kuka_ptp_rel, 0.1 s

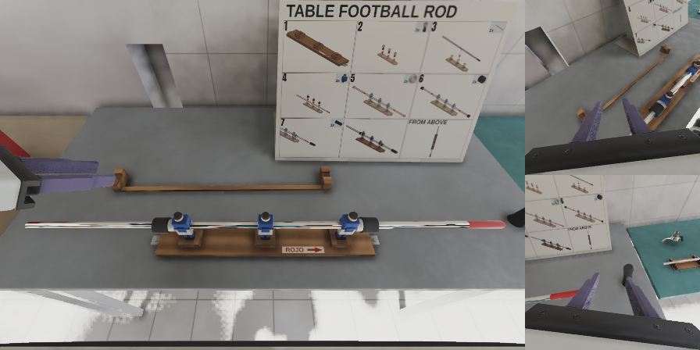R joints -41 39 61 109 -102 58 -13, 357 -612 942, 78 -6 -62, -22 -96 -18, 62. L joints -19 57 30 127 -100 70 -15, 432 332 988, 58 -40 -71, -57 -82 0, 48. Torso joints 388. Base. Head 0 52. Camera 145 0 1350, 62 0 -79, 0 -100 0

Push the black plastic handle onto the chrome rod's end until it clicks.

R: PTP_REL {A1 1.36, A2 1.01, A3 -2.01, A4 -1.70, A5 -2.83, A6 -2.49, A7 -0.67}
